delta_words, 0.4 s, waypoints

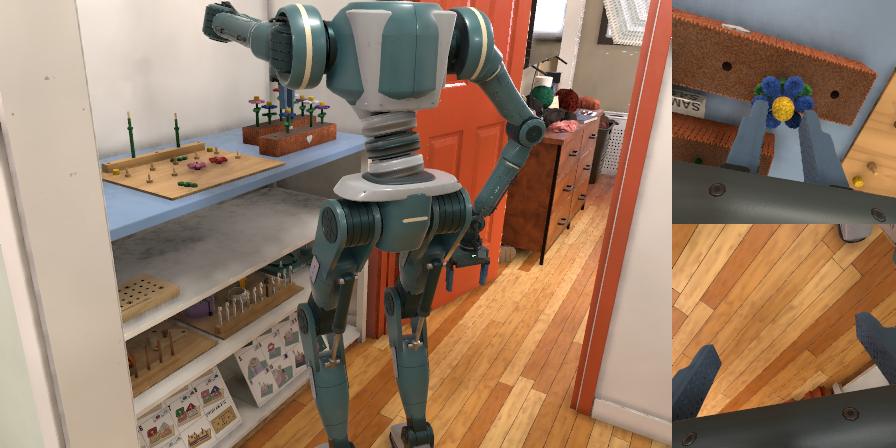R 411 781 1541, 0 100 1, -93 0 -37, 110. L -152 276 1782, -1 100 0, -52 0 -85, 27. Base. Camera 1283, 0 36 93, 100 -1 0

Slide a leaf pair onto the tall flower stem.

L left 25 up 9 near 55 tipaway 0 open 3 B500500500
